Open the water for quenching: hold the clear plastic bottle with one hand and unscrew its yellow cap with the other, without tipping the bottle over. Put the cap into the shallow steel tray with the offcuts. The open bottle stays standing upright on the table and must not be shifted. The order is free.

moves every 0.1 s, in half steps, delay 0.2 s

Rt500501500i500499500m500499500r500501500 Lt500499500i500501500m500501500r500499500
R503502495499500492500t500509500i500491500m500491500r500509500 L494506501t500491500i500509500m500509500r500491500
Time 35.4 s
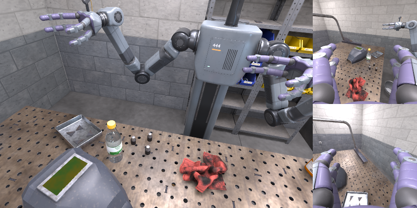C536 R411540412439509422421491561151t522413676i522587676m478587676r478413676e484627505 L590553364401507484484499599151t522588676i522412676m478412676r478588676e680640423

R511506490495502483500t500512500i500488500m500488500r500512500 L484514501t500488500i500512500m500512500r500488500
R519512481489506467500t500511500i500489500m500489500r500511500 L467524499500502498500t500489500i500511500m500511500r500489500
R527518469484510450500t500508499i500490499m500490499r500510499 L453536497t500492500i500511500m500511500r500489500
R532522460482512440500t500505500i500489500m500489500r500511500 L443546497500502498500t500495500i500511500m500511500r500489500
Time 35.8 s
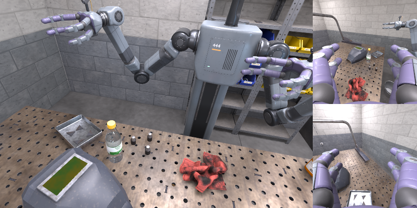C536 R413542410439513422421500562135t522423676i522577676m478577676r478423676e483626504 L587555364401507485485499599136t522578676i522422676m478422676r478578676e679640424

R536522458481516434500t500505500i500489500m500489500r500511500e467476457 L435552498501502496500t500495500i500511500m500511500r500489500
R538524459481520432500t500506500i500488500m500488500r500512500e468474452 L433552499501502496500t500494500i500511500m500511500r500489500
R540524457481524432500t500508500i500489500m500489500r500511500e470472452 L435552498499502496500t500493500i500504500m500504500r500496500
R538524457481528434500t500508500i500489500m500489500r500511500e472472450 L435552498499504496500t500492500i500504500m500504500r500496500
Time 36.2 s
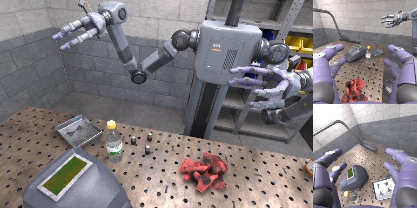C536 R420547402440530425439543566116t522430676i522565676m478565676r478435676e478623497 L574565364401510486486499599116t522570676i522435676m478435676r478565676e677642427

R538522457481530434500t500508500i500488500m500488500r500512500e473472446 L435552498t500492500i500504500m500504500r500496500
R538524457484532436500t500509500i500488500m500488500r500512500e478474441 L435550498499502496500t500501500i500506500m500506500r500494500
R536524458484534440500t500509500i500488500m500488500r500512500e478468453 L437550498499502496500t500493500i500518499m500518499r500482499
R536522460485536442500t500509500i500488500m500488500r500512500e472458474 L437550498501502496500t500497500i500501500m500501500r500499500
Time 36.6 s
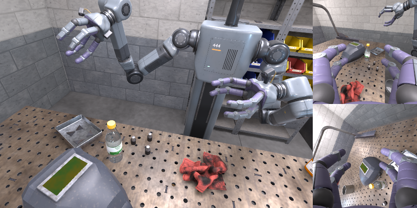C536 R428553393445549432483573566092t522440676i522551676m478551676r478449676e472617486 L560577364401512489488500599100t522560676i522441676m478441676r478559676e673644429

R536522460487540443500t500509500i500490500m500490500r500510500e461444496 L439550500501502496500t500497500i500501500m500501500r500499500
R536522460487542445500t500511500i500495500m500495500r500505500e457430507 L439548500500502498500t500500499i500492500m500492500r500508500
R536524460487544447500t500512500i500496500m500496500r500503500e459426509 L437548498500502498500
R536524458489546447500t500507500i500499500m500499500e464424502 L437550498501502496500
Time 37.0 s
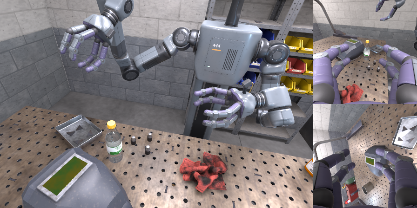C536 R437559384451565442534576556067t522452676i522538676m478538676r478462676e466608480 L546588363402515490490500600092t522558676i522447676m478447676r478553676e668645429

R535526456489548447500t500504499i500490498m500490498r500510498e470426493 L437550498501502496500
R535528456490552449500t500502500i500499500m500499500r500501500e479436481 L435552498499502496500
R536530458492556453500t500505499i500495499m500495499r500505499e487448468 L435550498499502496500
R536530458495556454500t500503501i500504501m500504501r500496501e492454463 L435550498499504496500
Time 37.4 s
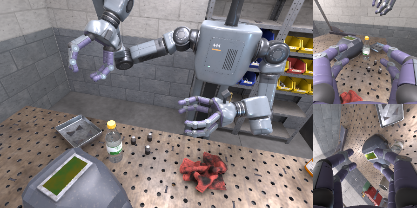C536 R444565376459579454577557529053t522461676i522533675m478533675r478467675e458591480 L531599363402517492492499600095t522558675i522443676m478443676r478557676e662646429

R536534458495558456500t500502500e496460462 L435552498
R532538460497562458500e498464464 L435552498502502498500
R528542463500562462500e500464464 L433550499501502496500
R527544467502564465500e501470469 L433548499499502496500
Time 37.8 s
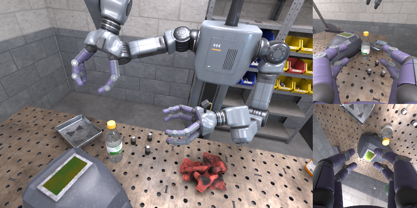C536 R452573367469589467595528488051t522464676i522535676m478535676r478465676e456581472 L517611363402519495495500600095t522558675i522443676m478443676r478557676e654646428

R524550470503566467500e502470473 L433548497499502496500
R520552474505566469500e501472482 L435548498
R513552482506562473500e501474484 L437542498500500498500
R508548487507556479500e502478486 L443538499
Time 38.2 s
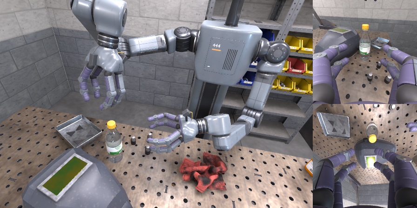C536 R458584361481597482582506443052t522464676i522535676m478535676r478465676e456573464 L502622362402522497497500600095t522558675i522443676m478443676r478557676e645645426

R505540493508546485500 L453530499
R504530497506536489500 L464522502
R502520498505524491500 L478514500
R500510498503514495500 L488506500
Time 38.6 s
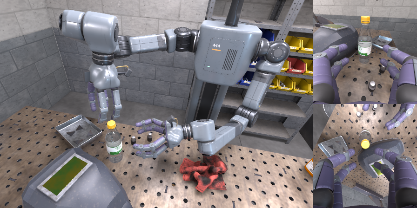C536 R460593359490599494554500416052t522464676i522535676m478535676r478465676e457569460 L490629362403522497497500600095t522558675i522443676m478443676r478557676e637644425

R500504500 L496502499
hold
hold
hold
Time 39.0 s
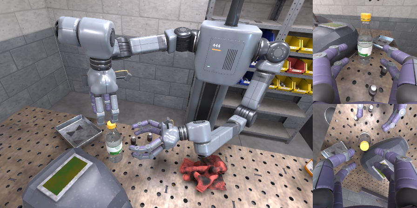C536 R460596358493600497546500411052t522464676i522535676m478535676r478465676e457570458 L487631362403522497497500600095t522558675i522443676m478443676r478557676e634643425

hold
R500508502500506500500t500505500i500495500m500495500r500505500 L488504500t500493500i500505500m500505500r500495500
R499518504500514500500 L474506500e476494500
R497530505500522500500i500495500m500495500r500506500 L458508501i500505500m500505500r500495500e463490498
R495536505500526500500t500504500i500495500m500495500r500505500 L447512500t500495500i500505500m500505500r500495500e460486490
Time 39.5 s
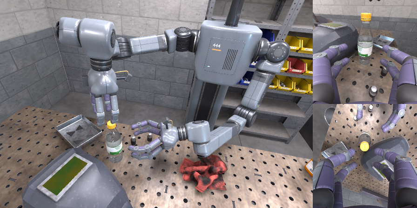C536 R460597359493600497543500410048t522467676i522534676m478534676r478466676e457571459 L485631362403522497497500600090t522554675i522445676m478445676r478555676e634643424

R497536505500522500500t500504500i500495500m500495500r500505500 L443514499t500495500i500505500m500505500r500495500e471482472
R500528502500516500500t500504500i500495500m500495500r500505500 L447512496i500505500m500505500r500495500e475480468
R502518500500510500500t500504500i500495500m500495500r500506500 L455510497t500495500i500505500m500505500r500495500e472482478
R502512500t500504500i500495500m500495500r500505500 L464506500t500496500i500505500m500505500r500495500e479484481
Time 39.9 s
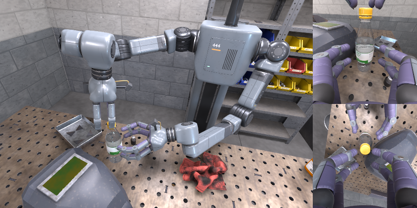C536 R459604360492600498527500404036t522472676i522527676m478527676r478473676e457573461 L474634361403523497497500600077t522547675i522451676m478451676r478549676e626640422

Rt500504500i500495500m500495500r500505500 L474506500500500500500t500496500i500505500m500505500r500495500e489488480
Rt500501500i500494500m500495500r500506500 L484504499t500496500i500505500m500505500r500495500e495490483
Rt500499500i500499500m500495500r500505500 Lt500496500i500505500m500505500r500495500
Rm500495500r500506500 Lt500496500i500505500m500505500r500495500
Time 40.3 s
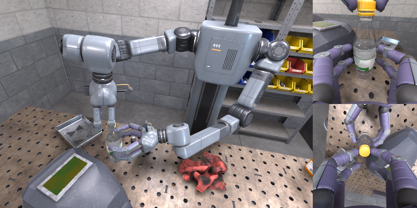C536 R459607360492600498524500403029t522476676i522524677m478522676r478479676e457574461 L466636361403523497497500600067t522543675i522456676m478456676r478544676e622637417

Ri500500499m500494500r500506500 Lt500496500i500505500m500505500r500495500
Rm500494500r500506500 Lt500501500i500505500m500505500r500495500
Rm500494500r500506500 Li500501500m500500501r500495500
Rm500494500r500506500 Lt500497500i500504499m500505499r500496499
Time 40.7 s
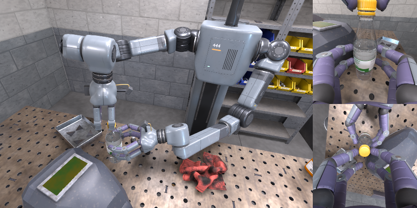C536 R459606360492600498524500403030t522475676i522524676m478516676r478485676e457574461 L466636361403522497497500600059t522539676i522461676m478461676r478539676e621636416

Rm500494500r500506500 Lt500491499i500512498m500512498r500488498
Rm500494500 Lt500486497i500519495m500520495r500482495
Rt500505499i500492498m500493497r500507497 Lt500487497i500519495r500481495
Rt500513496i500481493m500483491r500517491 Li500518496
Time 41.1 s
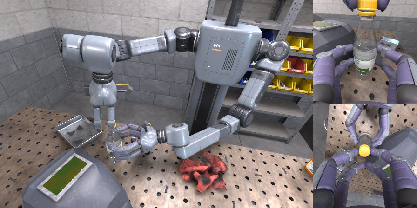C536 R459606360492600499525500403030t522475676i522524676m478509676r478492677e457574461 L466636361403522497497500600056t522538676i522463676m478462676r478537676e621636416

Rt500521492i500470487m500473483r500528483
Rt500522491i500468485m500471482r500530482 Lr500483496
R500500500498498500500t500523490i500467485m500470482r500531481
R500498498498492500500
